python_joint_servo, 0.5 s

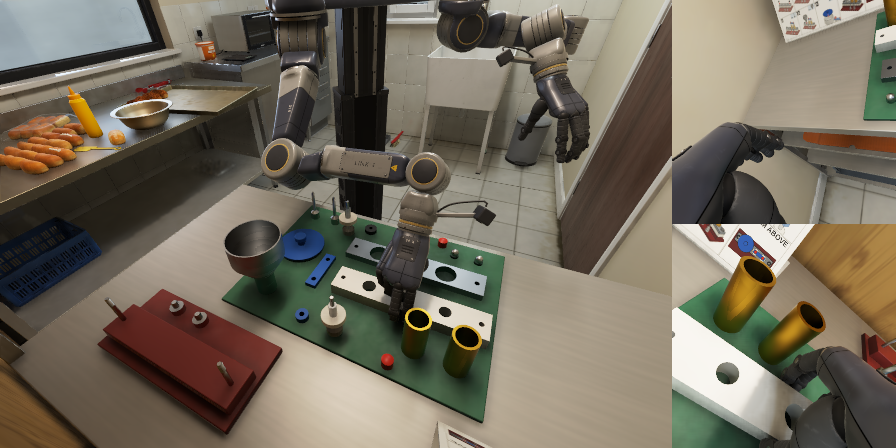R joints 19 51 -69 73 9 -92 85, 586 -146 846, 0 0 -100, 74 -67 0, 48, tips 15 16 125, 24 79 126, 7 79 125, -10 41 57, -21 41 52. L joints 79 83 -84 131 60 -76 52, 403 249 1012, 0 0 -100, -100 0 0, 96, tips 15 12 123, 21 -106 124, 4 -106 125, -13 -107 122, -28 -104 102. Torso joints 591. Base. Camera 898 -341 1321, -76 17 -63, 26 96 -6
right.servo_j([0.332, 0.881, -1.202, 1.282, 0.160, -1.609, 1.478])
right.gripper.move(0.048)
right.move_thumb(0.015, 0.016, 0.125)
right.move_index(0.024, 0.079, 0.126)
right.move_middle(0.007, 0.079, 0.125)
right.move_ring(-0.010, 0.041, 0.057)
right.move_little(-0.021, 0.041, 0.052)
left.servo_j([1.379, 1.443, -1.463, 2.280, 1.039, -1.330, 0.910])
left.gripper.move(0.096)
left.move_thumb(0.015, 0.012, 0.123)
left.move_index(0.021, -0.106, 0.124)
left.move_middle(0.004, -0.106, 0.125)
left.move_ring(-0.013, -0.107, 0.122)
left.move_little(-0.028, -0.104, 0.102)
torso.move(0.591)
base.move(0.000, 0.000, 0.000)

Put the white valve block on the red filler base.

right.servo_j([0.335, 0.904, -1.197, 1.307, 0.177, -1.639, 1.470])
right.gripper.move(0.033)
right.move_thumb(0.016, 0.040, 0.120)
right.move_index(0.023, 0.067, 0.124)
right.move_middle(0.005, 0.066, 0.122)
right.move_ring(-0.011, 0.042, 0.056)
right.move_little(-0.022, 0.042, 0.051)
left.servo_j([1.381, 1.444, -1.462, 2.282, 1.040, -1.330, 0.910])
